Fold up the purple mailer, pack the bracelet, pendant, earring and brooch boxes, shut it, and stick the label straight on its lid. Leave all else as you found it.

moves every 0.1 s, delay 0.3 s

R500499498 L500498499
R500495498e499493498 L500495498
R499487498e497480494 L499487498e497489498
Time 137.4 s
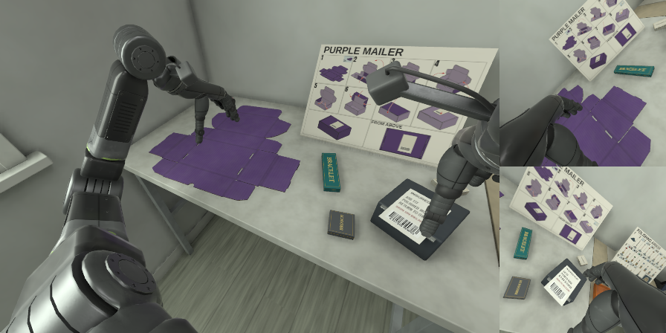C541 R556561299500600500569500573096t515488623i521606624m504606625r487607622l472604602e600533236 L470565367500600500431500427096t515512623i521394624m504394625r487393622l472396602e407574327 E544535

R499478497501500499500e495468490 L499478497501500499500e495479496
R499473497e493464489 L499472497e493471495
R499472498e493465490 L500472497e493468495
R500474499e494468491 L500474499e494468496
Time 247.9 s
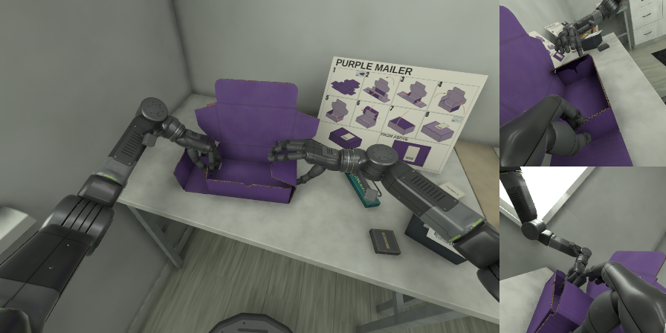C548 R522608348427567513434426512096t515490623i521605624m504606626r488606621l472603603e609592275 L466623362516597479401515493000t515458624i524446626m505446625r490458555l478458550e416594301 E503544

Rt500504501i500489500m500488500r500488500l500495501
Ri500496500m500489500r500490500l500495500
Ri500497500m500495500r500495500l500497500
Rt500507502m500501500r500495500l500495500
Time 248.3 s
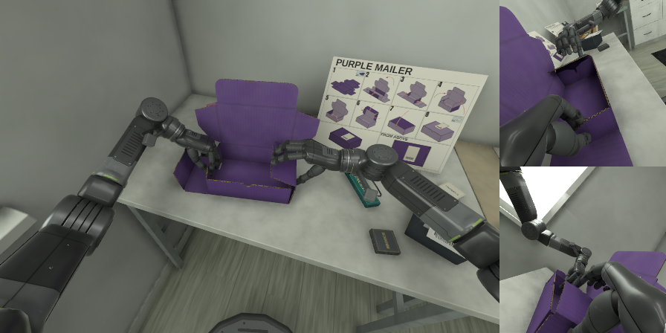C548 R522608348427567513434426512084t515489623i521586626m504591625r488590621l472588609e609592275 L466623362516597479401515493000t515458624i524446626m505446625r490458555l478458550e416593301 E503544

Rt500512503i500496500m500501500
hold
Ri500497500m500499500r500498500l500499500
hold
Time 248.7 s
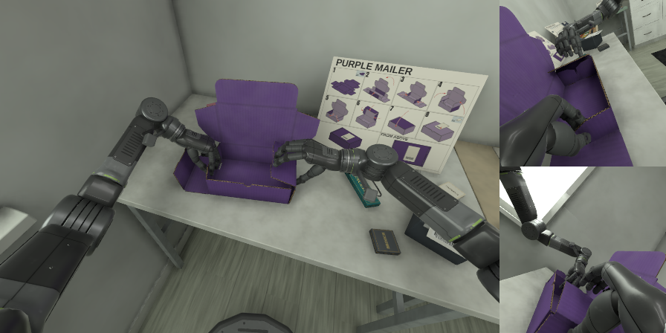C548 R522608348427567513434426512077t515491624i521582625m504585625r488581621l472582609e609592275 L466623362516597479401515493000t515458624i524446626m505446625r490458555l478458550e416593301 E503544

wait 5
Rt499507501
hold
hold
hold
hold
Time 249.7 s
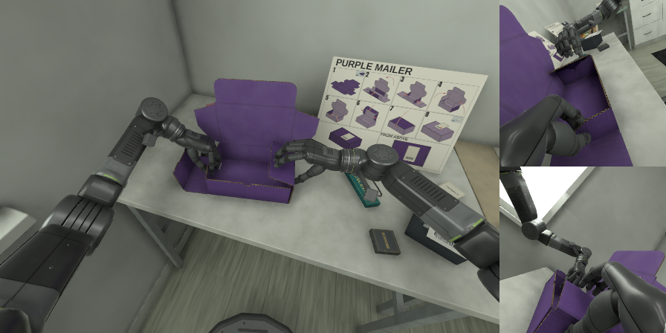C548 R522608348427567513434426512071t516495625i521578626m504584625r488579621l472581609e609592275 L466623362516597480401515493000t515458624i524447626m505446625r490458555l478458550e416593301 E503544

hold
Lt506467482i495519491m500517490
hold
hold
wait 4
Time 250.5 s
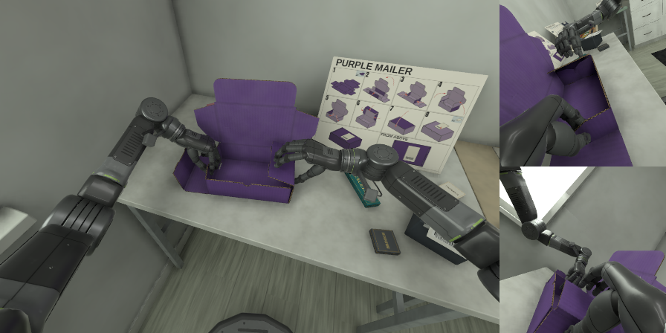C548 R522608348427567513434426512071t516495625i521578626m504584625r488579621l472581609e609592275 L466623362516597480401515494000t514458624i522446626m505446625r490458555l478458550e416593301 E503544

hold
hold
hold
hold
hold
hold
hold
hold
Lt505467483i498518492m500517489
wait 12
R498501500
R499502500 Lt505467482i497517493
R499502500
R499502501
R499502501
R499502500
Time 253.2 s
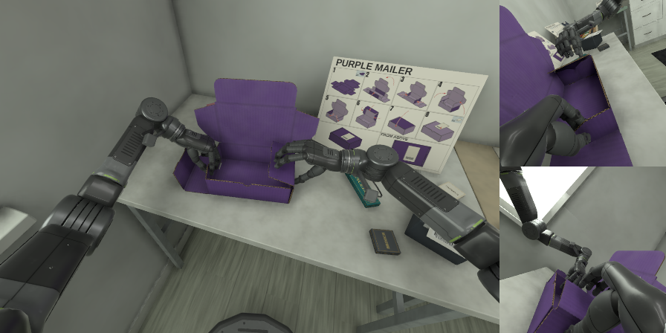C548 R523609348427567513434426512070t515496625i521578626m504584625r488579621l472581609e609593274 L466623362516597480401515493000t514458624i523446626m505446625r490458555l478458550e416593301 E503544

R499502500
R500502500t500506501i500498500m500498500r500498500l500498500
R500502500
R500502500t500506500
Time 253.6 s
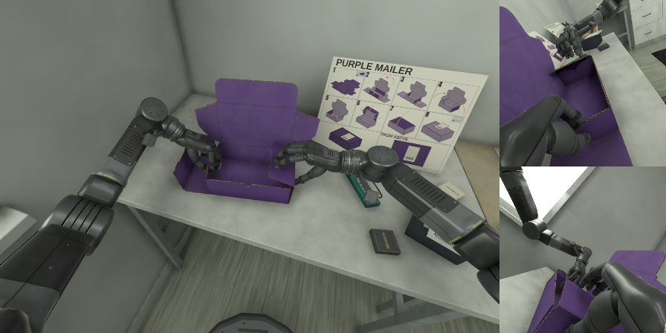C548 R523609348427567513434426512069t515497625i521578626m504584625r488579621l472581609e609593274 L466623362516597480401515493000t514458624i524446627m505446625r490458555l478458550e416593301 E503544

R499502500m500499500l500499500
R499502500t500505500i500499500m500498500r500499500l500498500
R500502500t500505500i500498499r500498500l500498500
R500502500t500505500i500498499m500498499r500497500l500498500
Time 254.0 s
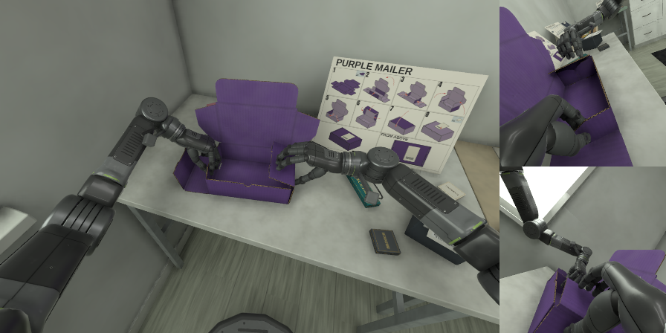C548 R524610348427567513434426512063t515501625i521577626m504582625r488577622l472579609e609593274 L466623362516597480401515493000t514458624i524446627m505446625r490458555l478458550e416593301 E503544

R500502500t500505500i500498500m500498500l500498500
Rt500504500i500498500m500497500r500498500l500498500
R500501500t500504500i500498500r500498500l500498500
R500502500t500505500i500497500m500497500r500497500l500497500
